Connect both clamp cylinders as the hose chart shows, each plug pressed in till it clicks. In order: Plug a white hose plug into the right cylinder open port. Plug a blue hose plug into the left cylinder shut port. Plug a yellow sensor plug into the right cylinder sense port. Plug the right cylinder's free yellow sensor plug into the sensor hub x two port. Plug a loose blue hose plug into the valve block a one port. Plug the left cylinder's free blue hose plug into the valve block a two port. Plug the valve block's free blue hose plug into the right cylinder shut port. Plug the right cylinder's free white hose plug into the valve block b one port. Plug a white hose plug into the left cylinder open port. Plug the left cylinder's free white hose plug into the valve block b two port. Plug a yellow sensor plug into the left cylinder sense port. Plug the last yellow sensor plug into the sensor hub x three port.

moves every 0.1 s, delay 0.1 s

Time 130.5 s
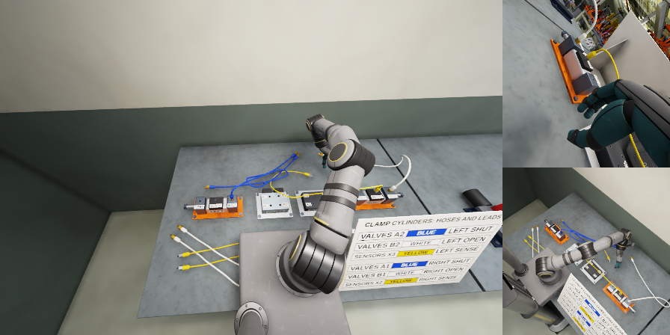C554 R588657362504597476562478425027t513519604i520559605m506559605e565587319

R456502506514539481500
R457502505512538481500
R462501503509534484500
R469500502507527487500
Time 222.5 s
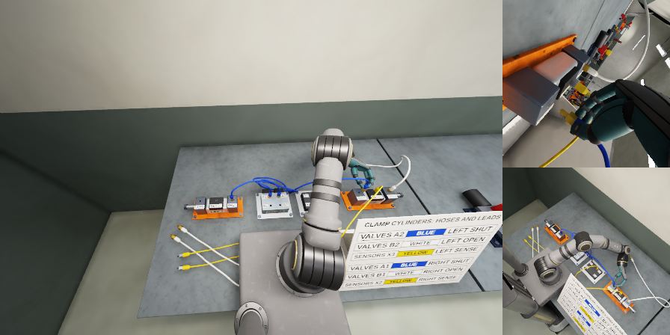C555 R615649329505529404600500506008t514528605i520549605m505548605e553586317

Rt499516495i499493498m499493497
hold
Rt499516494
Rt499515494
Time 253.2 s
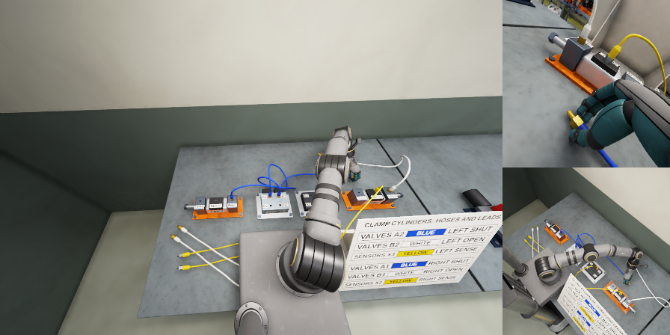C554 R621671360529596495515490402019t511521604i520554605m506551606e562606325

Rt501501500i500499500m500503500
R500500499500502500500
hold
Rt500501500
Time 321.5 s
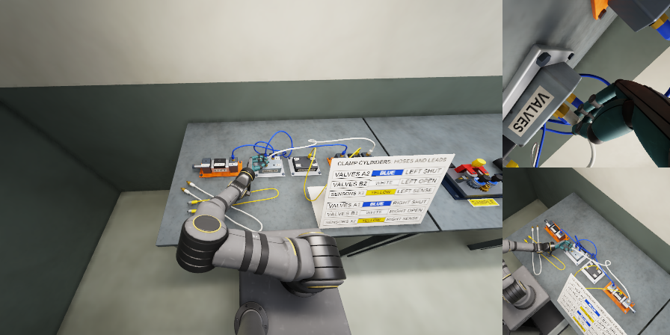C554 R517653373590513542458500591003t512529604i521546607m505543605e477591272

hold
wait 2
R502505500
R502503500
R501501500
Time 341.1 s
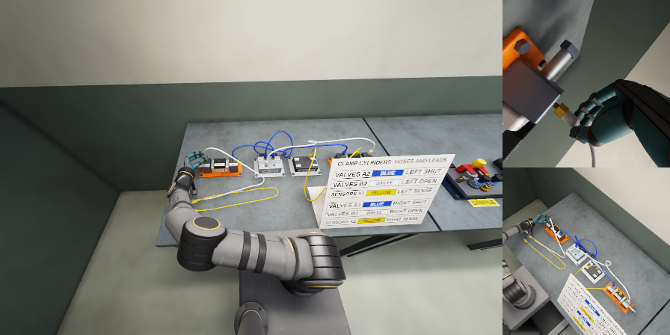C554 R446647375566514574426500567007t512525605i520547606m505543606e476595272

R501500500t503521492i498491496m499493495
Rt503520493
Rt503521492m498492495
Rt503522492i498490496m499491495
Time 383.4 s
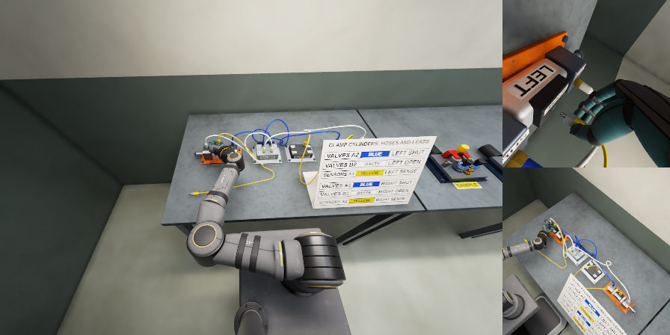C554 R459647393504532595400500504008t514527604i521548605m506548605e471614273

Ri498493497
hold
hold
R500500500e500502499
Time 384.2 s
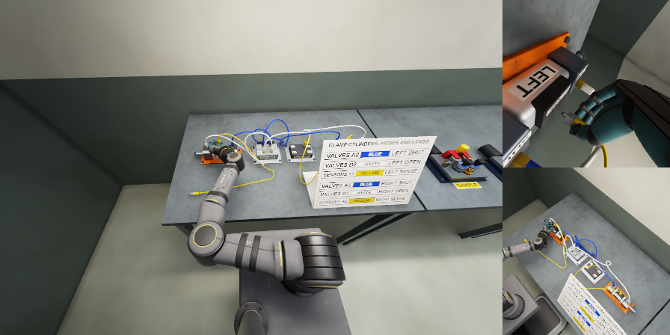C554 R459648393504533594400501504008t514527604i520548605m505547605e471615273

R500504500
R501505501
R501506501
R501506501
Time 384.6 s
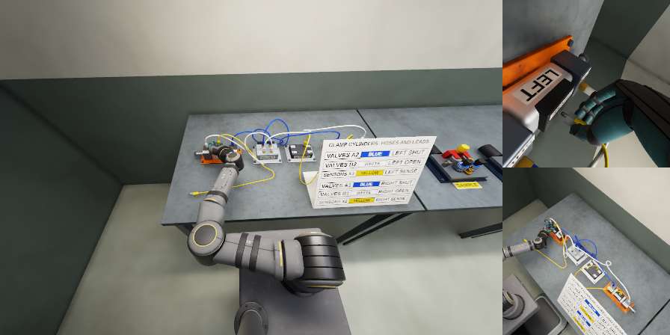C554 R459650393505534594400503504008t514527604i520548605m505548605e471615273

R501505500
R501505500
R501505501t501517494i499492497m500492496
R501505501t502519492i499491496m499491495
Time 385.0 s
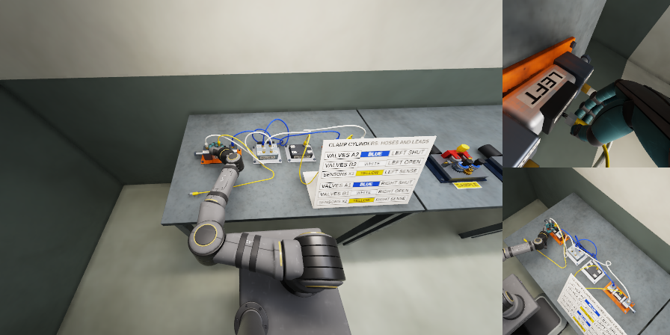C554 R459651393505534594400503504008t513527604i520548605m505548605e471616274

Rt503521491i498490496m499489494
hold
Rt504521492
hold
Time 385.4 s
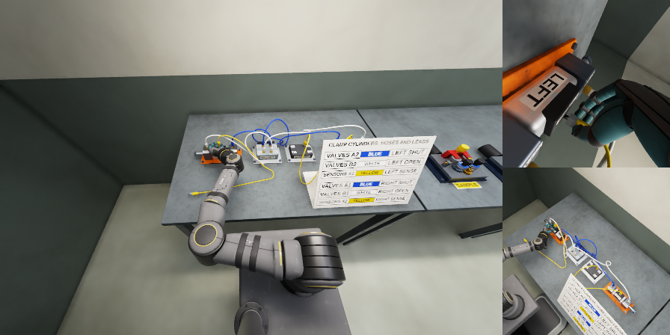C554 R459652393505534594400503504007t511527604i520547605m504548605e471616274

hold
R501503502
R501504502
R501505502
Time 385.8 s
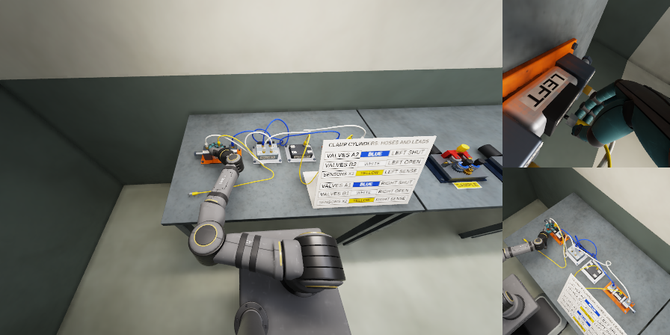C554 R459652393505534594400503504008t511527604i519547605m504548605e471616274

R501507502
R501508503t506521492
R501508503
R501508503
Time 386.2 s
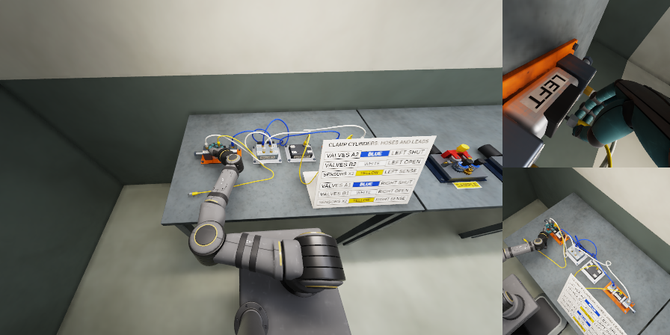C554 R458652393505534594400503504007t510527604i519547605m504548605e471617274

R502508502
hold
Rt509521492
R502507503
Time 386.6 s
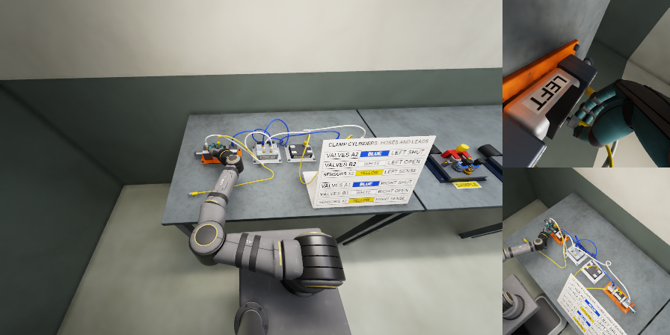C554 R458653393505534594400503504007t509528603i519547605m504548605e471617274

hold
Rt511522492
hold
hold
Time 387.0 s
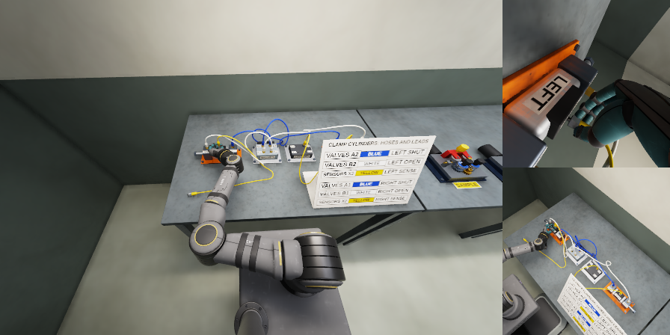C554 R458653393505534594400503504007t509528603i519546605m504548605e471617274

R502506503
hold
R503507504t512522491
hold
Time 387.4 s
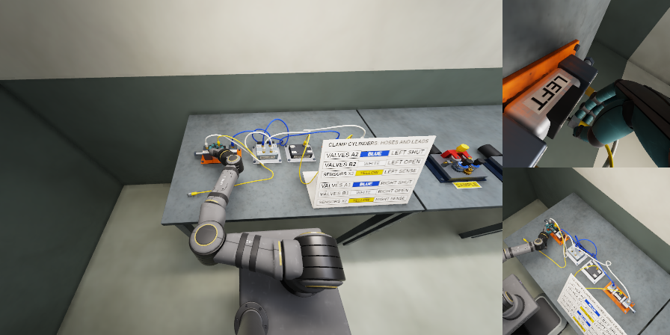C554 R458653394505534594400503504007t509527604i519547605m504548605e471617274

R502508504
R502509503t505521492
hold
hold
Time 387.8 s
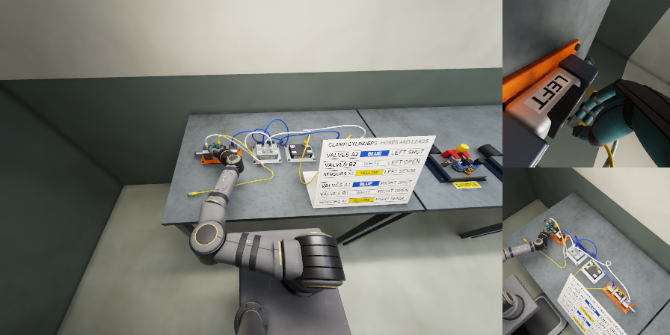C554 R458653394505534594400503504007t510527604i519547605m504548605e471617275

hold
Rt508520493m500490495
R502505503t504510498i499496499m500495498
R501503502t501500500i500501500m500500501
R501501501t500499500m500501500
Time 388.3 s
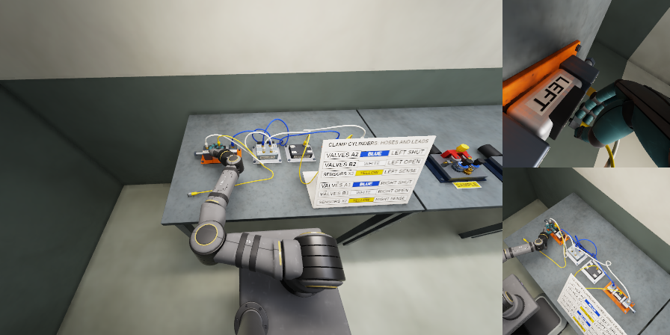C554 R458654394505534594400503504007t507527604i519547605m504548605e471617275

R501498501t501499500i500502500m500502500
Rt502499500i500502500m500502499
R501496501501500500500t502498500i500503500m500504500
R501491501506500501500t501496500i500504500
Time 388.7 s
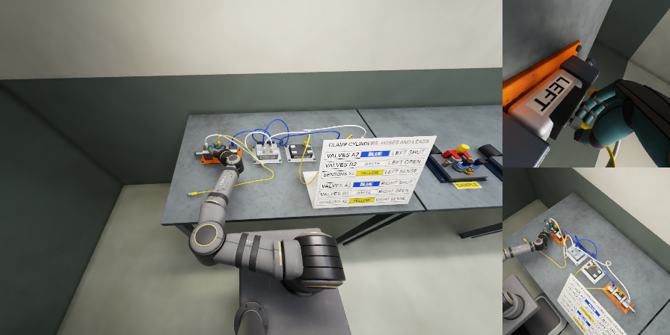C554 R459653393505534594400503504012t506525604i519549605m504550605e471617274

R501486500512500502500i500503500e501517491
R500485501515500502500t500498500e502523490
R500488501515500502500t502501500i500502500m500502500
R501492501511500502500
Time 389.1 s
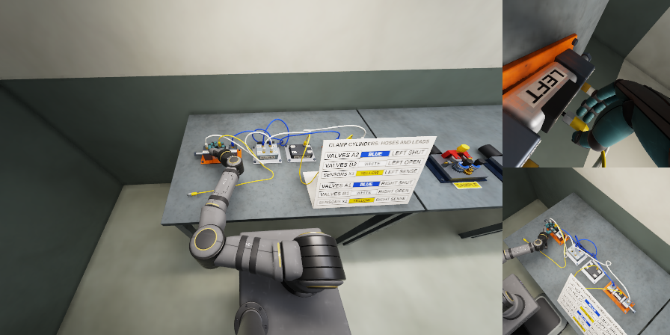C554 R459650393505525597400502504019t507521604i519553605m504553605e472620272

Rt503501500i501502500
Rt503501501m501501500
Rt503501501
hold
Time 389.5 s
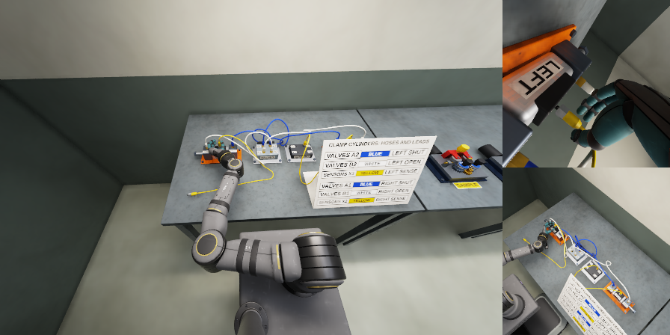C554 R459648393504516599400500505020t510522604i520555605m504555605e472625270

hold
R500500501t501506500i500497501m500495500
R500500502
Rt501501500i500496500m500494500
Ri500494500m500494500
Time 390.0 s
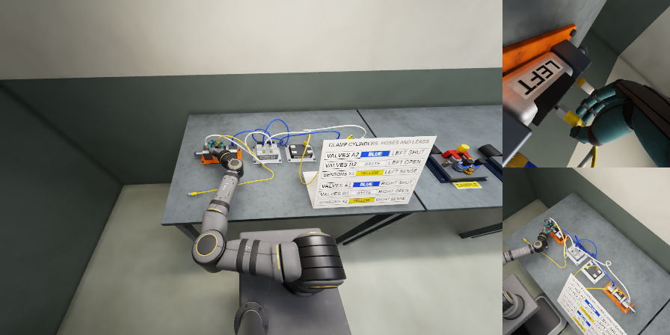C554 R458648393504516599400500504014t512526605i520553606m505552606e472625270

Ri500494500m500494500
Ri500494500m500494500
Ri500493500m500495500
Rt501509498i499496498m500497498
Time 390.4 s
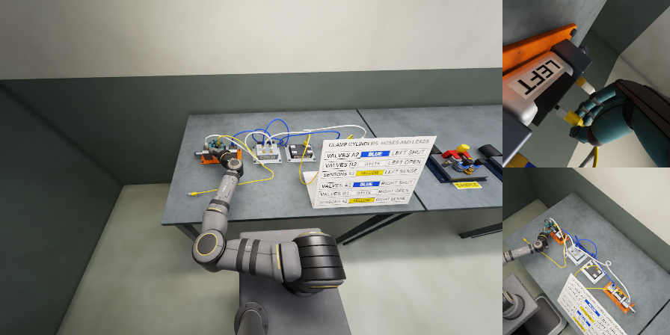C554 R458648394504516599400500504010t512525605i520548606m505546606e472625271

Rt502520493i498493496m499494495
Rt502522492i497492495m499494495
Rt503520493i497489496m500494497
Rt503516494m500495498
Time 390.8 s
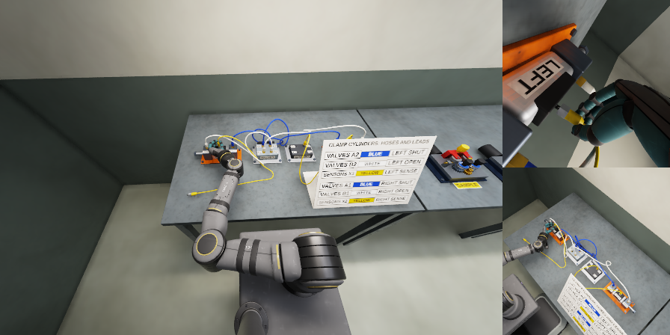C554 R458648394504516599400500505003t512528604i520547605m505541603e472625271

Rt503515494i498490496m500495498
Rt503519492i498488495m499494497
Rt504522489i498487493m499492495
Rt504525487i497485493m499491494
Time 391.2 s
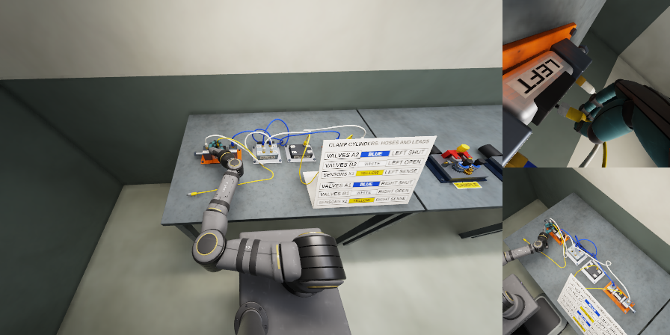C554 R458647394504516599400500505000t512534602i519544605m505539603e472625271

Rt505526484i495485492m499489493
Rt503519489i495490495m499491495
Rt504521487i495486494m499490495
Rt505521486i495485492m499493496
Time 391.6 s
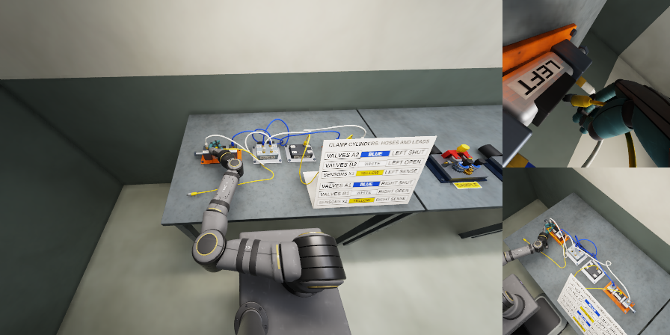C554 R458648394504516599400500504000t513543599i520540603m504533599e472625271

Rt505522485m499493496
Rt505522485i495485492m499493496
Rt505522485
hold
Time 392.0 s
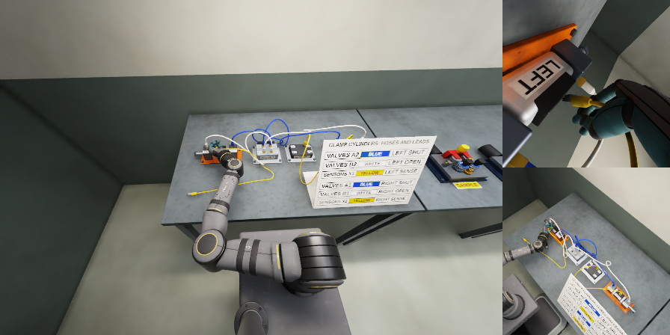C554 R458648394504516599400500504000t512544599i519538604m504531599e472625271

Rt504516491i497490495m500499499
Rt502500500i500503500m501511504
Rt501484505i502513502m501520506
Rt501481505i502515502
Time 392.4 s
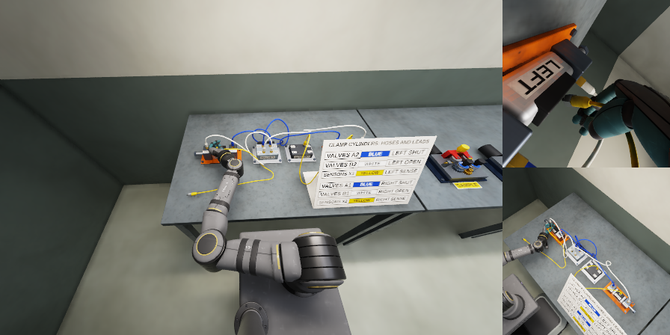C554 R458648394504516599400500504000t512543600i519540604m504532599e472625271

Ri501511501m501520507
Ri499506500
Ri499502499
hold
